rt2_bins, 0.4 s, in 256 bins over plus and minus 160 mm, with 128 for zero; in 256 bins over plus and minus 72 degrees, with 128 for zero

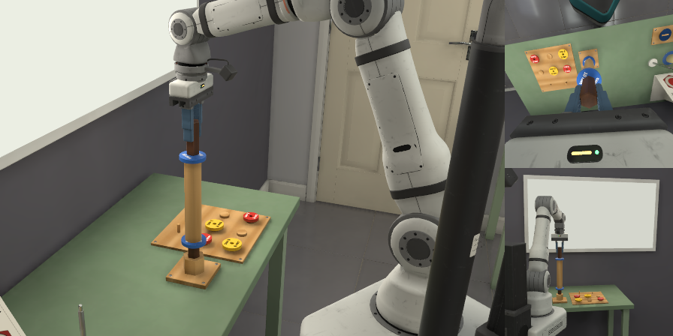R 554 171 347, 0 0 -100, -52 85 0, 25. Base. Camera -427 766 762, 73 -56 -40, -60 -80 3

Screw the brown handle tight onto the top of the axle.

0 128 128 128 128 128 128 163 128 128 128
